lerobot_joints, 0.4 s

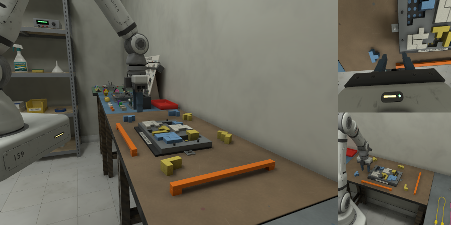R joints -37 20 124 -1 36 10, 396 253 73, 1 -1 -100, 48 -88 1, 43. Torso joints 437. Camera 583 -454 221, -9 97 -22, 99 10 2
{"j1.pos": -37.2, "j2.pos": 19.5, "j3.pos": 123.9, "j4.pos": -0.9, "j5.pos": 36.3, "j6.pos": 9.6, "grip.pos": 39, "t1.pos": 436.7}

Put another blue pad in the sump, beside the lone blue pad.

{"j1.pos": -47.5, "j2.pos": 20.4, "j3.pos": 125.0, "j4.pos": -0.7, "j5.pos": 34.1, "j6.pos": 19.0, "grip.pos": 39, "t1.pos": 436.7}
